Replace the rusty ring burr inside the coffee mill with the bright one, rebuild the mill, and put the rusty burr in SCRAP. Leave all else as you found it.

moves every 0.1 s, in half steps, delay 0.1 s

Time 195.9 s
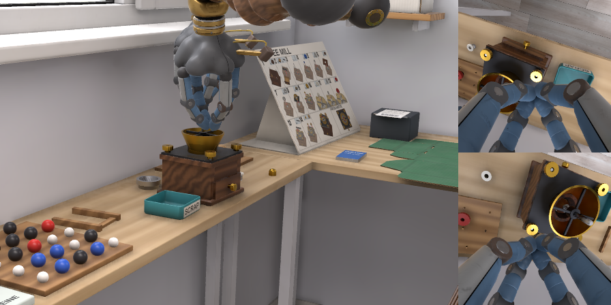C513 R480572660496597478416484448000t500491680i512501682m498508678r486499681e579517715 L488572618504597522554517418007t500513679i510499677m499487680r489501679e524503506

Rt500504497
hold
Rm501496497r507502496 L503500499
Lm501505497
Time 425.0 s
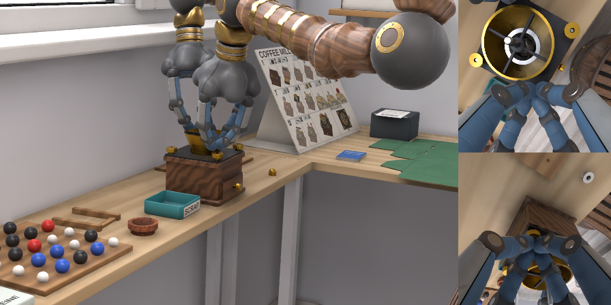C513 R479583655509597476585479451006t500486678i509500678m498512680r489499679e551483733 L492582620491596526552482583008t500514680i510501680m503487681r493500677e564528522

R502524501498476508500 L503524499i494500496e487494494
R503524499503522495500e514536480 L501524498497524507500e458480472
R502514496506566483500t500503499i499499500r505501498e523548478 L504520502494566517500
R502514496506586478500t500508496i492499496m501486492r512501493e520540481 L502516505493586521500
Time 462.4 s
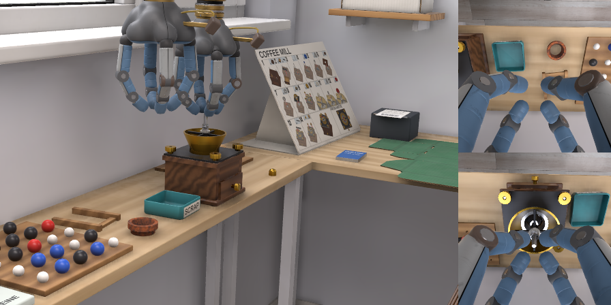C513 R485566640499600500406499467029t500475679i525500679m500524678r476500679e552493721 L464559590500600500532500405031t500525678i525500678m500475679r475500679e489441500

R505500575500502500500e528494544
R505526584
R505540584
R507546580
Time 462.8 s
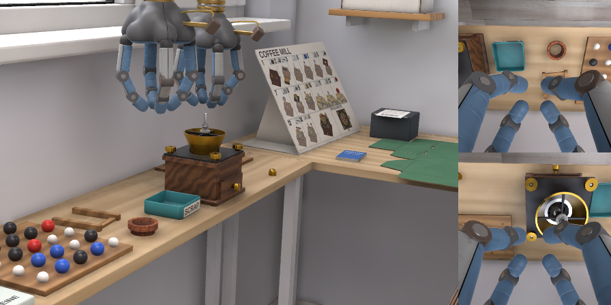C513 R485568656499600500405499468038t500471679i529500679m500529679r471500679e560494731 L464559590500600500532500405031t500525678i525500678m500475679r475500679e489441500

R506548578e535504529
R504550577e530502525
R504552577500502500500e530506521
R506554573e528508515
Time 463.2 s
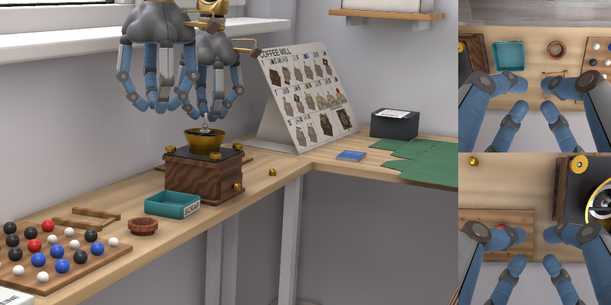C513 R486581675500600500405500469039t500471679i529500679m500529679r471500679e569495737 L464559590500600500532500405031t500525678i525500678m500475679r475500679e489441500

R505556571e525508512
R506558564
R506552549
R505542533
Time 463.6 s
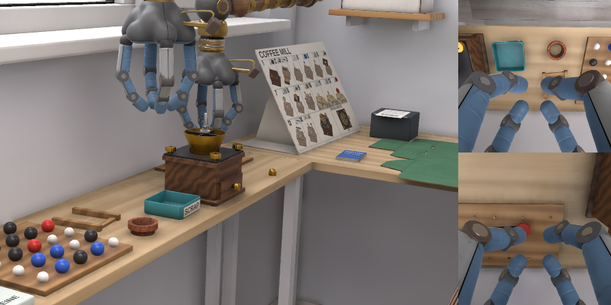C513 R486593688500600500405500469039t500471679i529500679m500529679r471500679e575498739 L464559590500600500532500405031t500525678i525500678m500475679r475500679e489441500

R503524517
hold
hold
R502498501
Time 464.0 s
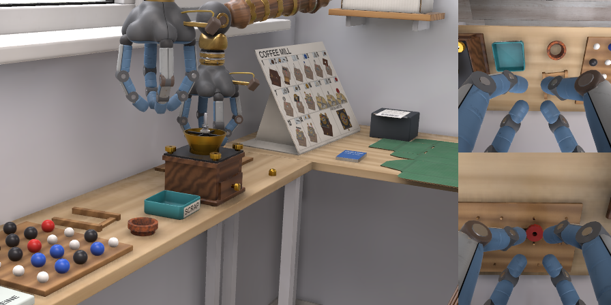C513 R486598691500600500405500469039t500471679i529500679m500529679r471500679e575499739 L464559590500600500532500405031t500525678i525500678m500475679r475500679e489441500

R502502501
R502518501
R503536499
R503538499
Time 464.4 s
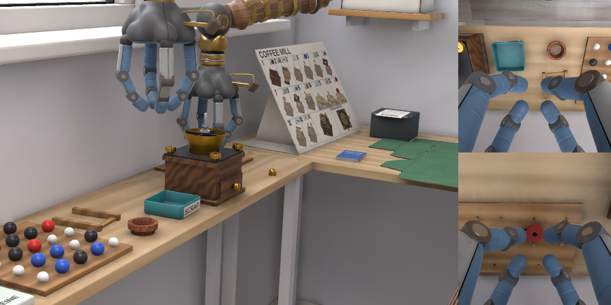C513 R486601691500600500405500469039t500471679i529500679m500529679r471500679e575500737 L464559590500600500532500405031t500525678i525500678m500475679r475500679e489441500

R502530501500500500500e489504486
R502526501e488502488
R504524502500500500500
R504514502
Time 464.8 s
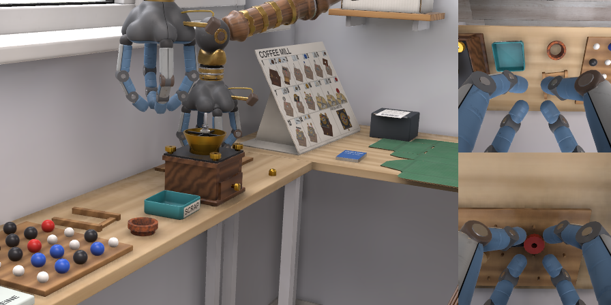C513 R486609691500600500405500469039t500471679i529500679m500529679r471500679e574502735 L464559590500600500532500405031t500525678i525500678m500475679r475500679e489441500

hold
hold
Rt500503500i498500500m500498500r503500500
R503500499t500505500i495500500m500496500r506500500
hold
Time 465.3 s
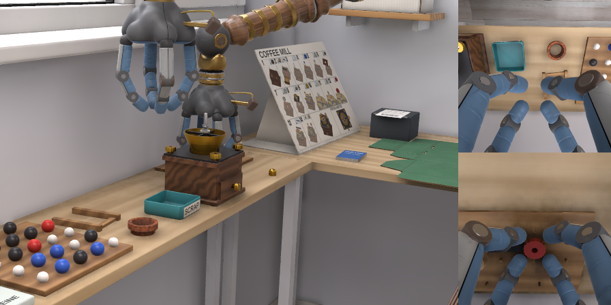C513 R487609691500600500405500469035t500473679i528500679m500528679r473500679e574502734 L464559590500600500532500405031t500525678i525500678m500475679r475500679e489441500

Rt500505500i495500500m500495500r506500499
Rt500505500i495500500m500495500r506500499
Rt500505500i495500500r506500500
Rt500500499i499500500m500495500r500499500
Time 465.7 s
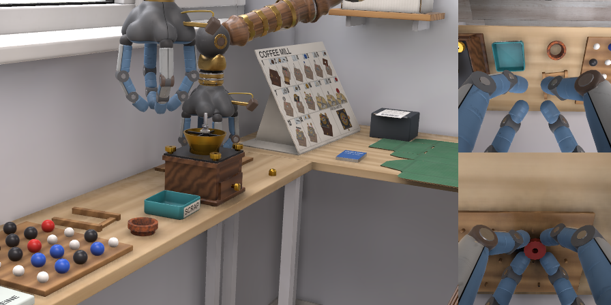C513 R487609691500600500405500469025t500478679i523500680m500523679r478500680e574502734 L464559590500600500532500405031t500525678i525500678m500475679r475500679e489441500

Rt500502499i496500498m500497499r504500498
Rt500506497i490500495m500492496r509500495
Rt500511495i485500492m500488493r515500492
Rt500511495i484500492m500486492r516500492
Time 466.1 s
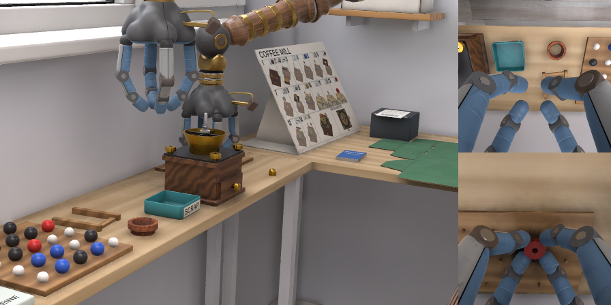C513 R487609691500600500405500469023t500479679i522500679m500522679r479500679e574502734 L464559590500600500532500405031t500525678i525500678m500475679r475500679e489441500

hold
Rt500510495
hold
hold
R502474501
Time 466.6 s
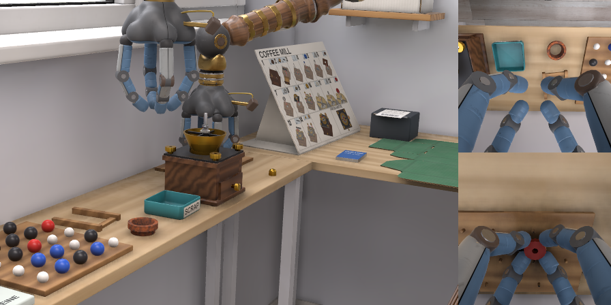C513 R487609691500600500405500469022t500479679i522500679m500521678r479500679e574502734 L464559590500600500532500405031t500525678i525500678m500475679r475500679e489441500

R503448499
R501434487
R500430471e483480512
R499430455e474480503
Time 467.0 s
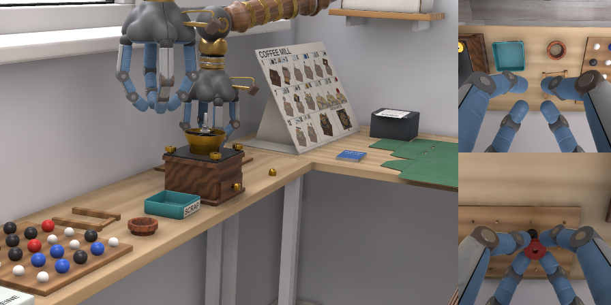C513 R486594686500600500405500469022t500479679i522500679m500521678r479500679e574499738 L464559590500600500532500405031t500525678i525500678m500475679r475500679e489441500

R500432438e468486492
R500434429e464488483
R499438427e462490478
R499442422e457490474
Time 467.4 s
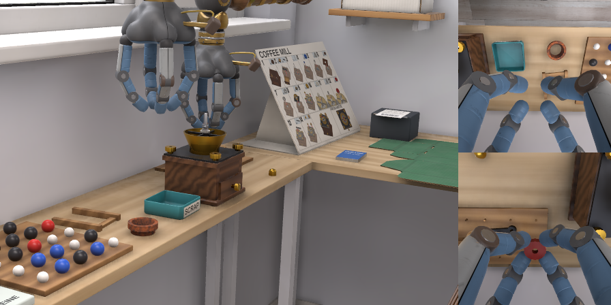C513 R486580670500600500405500469022t500479679i522500679m500521678r479500679e568496736 L464559590500600500532500405031t500525678i525500678m500475679r475500679e489441500

R499446420
R499448420
R498448420
R499450420e450486461
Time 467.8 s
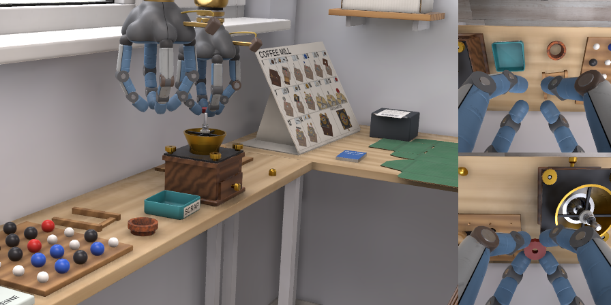C513 R485570654500600500405500469022t500479679i522500679m500521678r479500679e559495728 L464559590500600500532500405031t500525678i525500678m500475679r475500679e489441500

R500452423498498499500
R500460434
R501470450
R501484474
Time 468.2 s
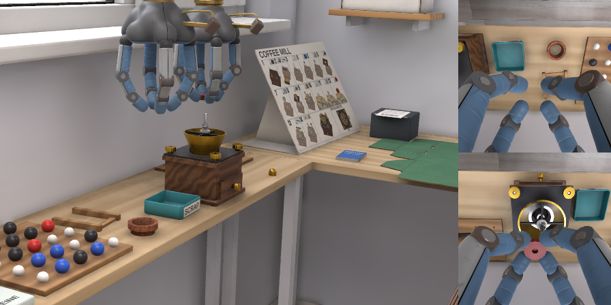C513 R485561639501600500405501468022t500479679i522500679m500521678r479500679e550492721 L464559590500600500532500405031t500525678i525500678m500475679r475500679e489441500

R503496495
hold
R504498502
R502500501
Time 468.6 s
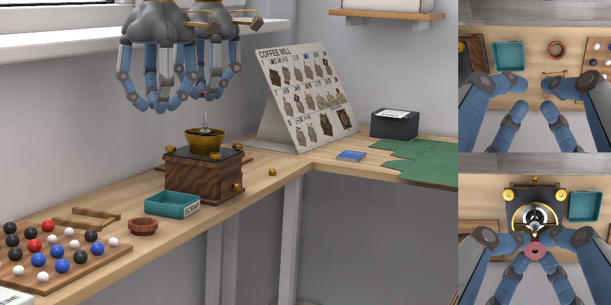C513 R485560638501600500405500468022t500479679i522500679m500521678r479500679e550492720 L464559590500600500532500405031t500525678i525500678m500475679r475500679e489441500

R502516501
R504532502
R506532501
R504524502
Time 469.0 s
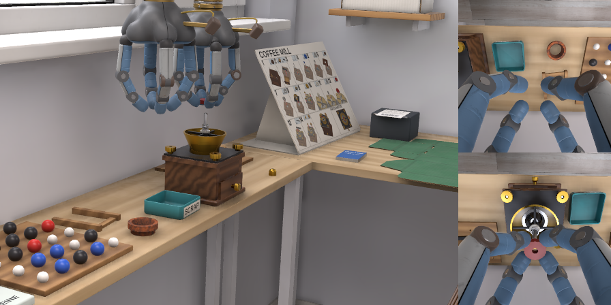C513 R485566638501600499405501468022t500479679i522500679m500521678r479500679e551494719 L464559590500600500532500405031t500525678i525500678m500475679r475500679e489441500

R501518503e497498497
R502516501
R502516501
R504518502i485499492m499487493r515499492
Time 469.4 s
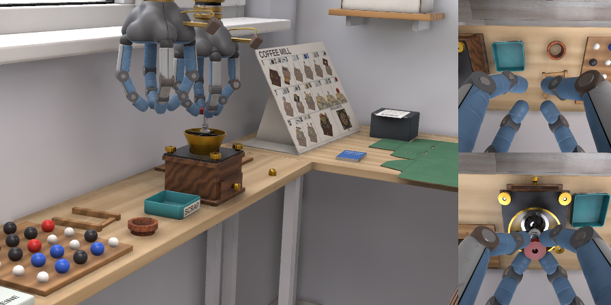C513 R485571638501600500405501468022t500479679i522500679m500521678r479500679e552495718 L464559590500600500532500405031t500525678i525500678m500475679r475500679e489441500

R504522502
R504526500
R504518500
hold
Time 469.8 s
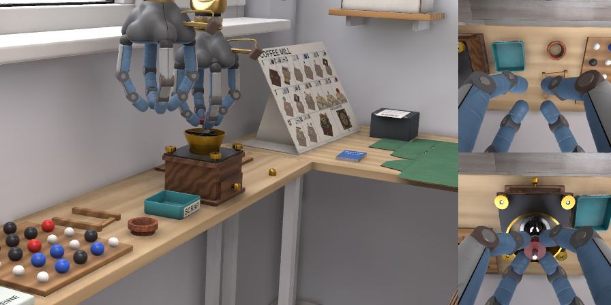C513 R485575638501600499405501468022t500479679i522500679m500521678r479500679e553497717 L464559590500600500532500405031t500525678i525500678m500475679r475500679e489441500

hold
hold
hold
hold
R501500503
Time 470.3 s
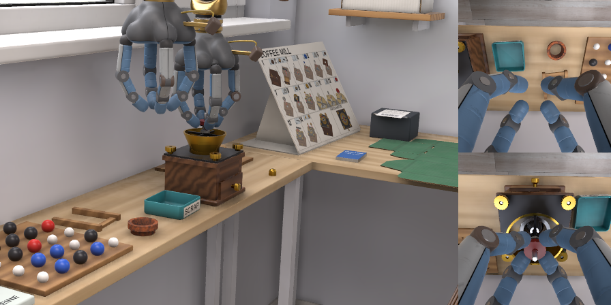C513 R485575638501600500405500468022t500479679i522500679m500521678r479500679e553497717 L464559590500600500532500405031t500525678i525500678m500475679r475500679e489441500

hold
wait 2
Rt500505497i493500497m500494497r508500496
Rt500499500i499500500m500499500r501500500
Ri501500500m500501500r499500500
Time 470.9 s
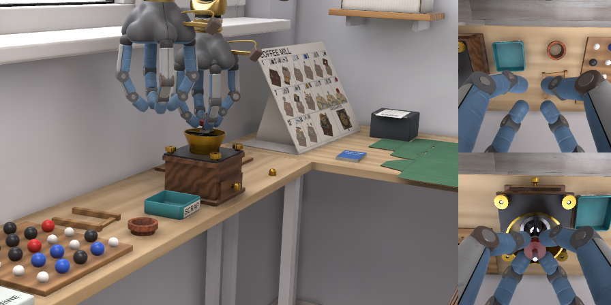C513 R485575638501600500405500468023t500479679i522500679m500522678r479500679e553497717 L464559590500600500532500405031t500525678i525500678m500475679r475500679e489441500

Rt500498500i501500500m500502500r498500500
Rt500498500i502500500r498500500
Rt500497500i503500500m500503500r497500500
Rt500494500i506500500m500506500r494500500
Ri505500500m500505500
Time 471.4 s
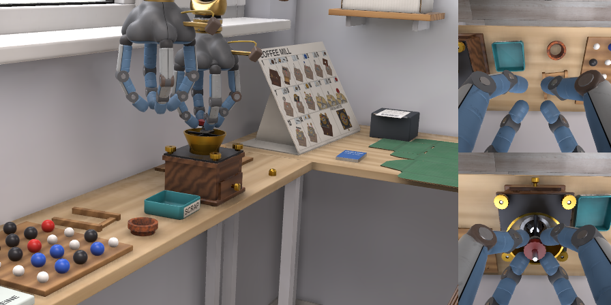C513 R485576638501600500405501468031t500474679i526500679m500525679r475500679e553497717 L464559590500600500532500405031t500525678i525500678m500475679r475500679e489441500

Ri503500500
hold
hold
hold
R504482502
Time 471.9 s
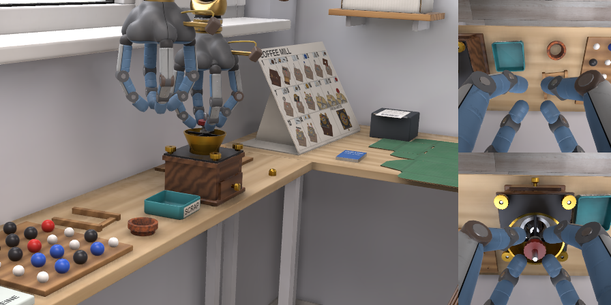C513 R485576638501600500405500468038t500471679i529500679m500529679r471500679e553497717 L464559590500600500532500405031t500525678i525500678m500475679r475500679e489441500

R504464502 L504498502
R501458503
R504460506500502500500t500497500i502500500m500503500r498500500e488482508
R508466530500516500500
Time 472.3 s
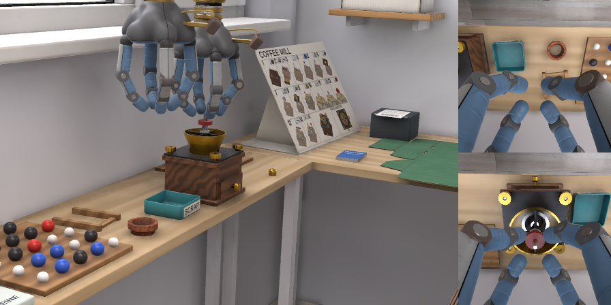C513 R485567639500600500405500469039t500470679i530500679m500529679r470500679e552494720 L464559590500600500532500405031t500525678i525500678m500475679r475500679e489441500

R511476558500530500500t500498500
R512498578500534500500 L504498502
R515518586500532500500e549516538
R516530589501530498500e551516537
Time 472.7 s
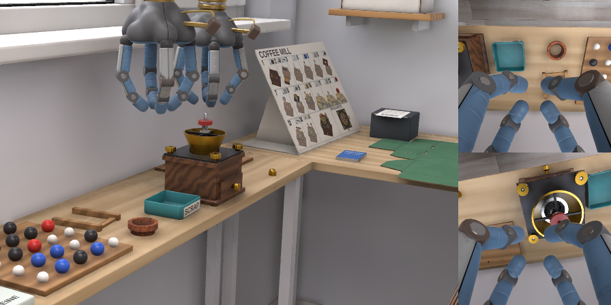C513 R487567657500600499400500495044t500468679i531500679m500532679r469500679e562497728 L464559590500600500532500405031t500525678i525500678m500475679r475500679e489441500

R514536588501528498500e552518531
R514538584502526501500e552516526
R514538584502526501500e551514524
R516542585500526500500e549516518
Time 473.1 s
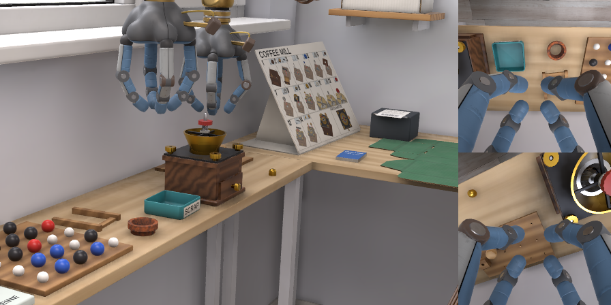C513 R489575674500600500401500513044t500468679i531500679m500532679r469500679e574501735 L464559590500600500532500405031t500525678i525500678m500475679r475500679e489441500

R513544586500526500500e546516515
R513542586502526501500e542512513 L504498502
R515542582502526501500e540512510
R514544579502528501500e535512505
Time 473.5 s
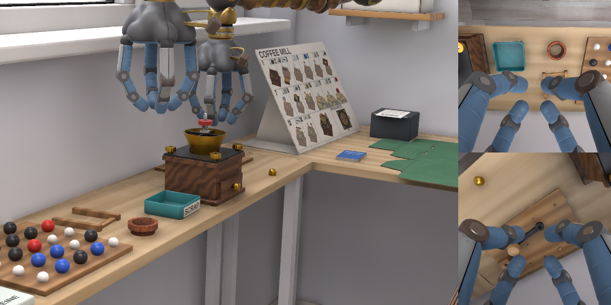C513 R492585693500600500406500533044t500468679i531500679m500532679r469500679e586505739 L464559590500600500532500405031t500525678i525500678m500475679r475500679e489441500

R512544578500530500500
R512536565500528500500
R510528549502526501500
R505514527502516501500
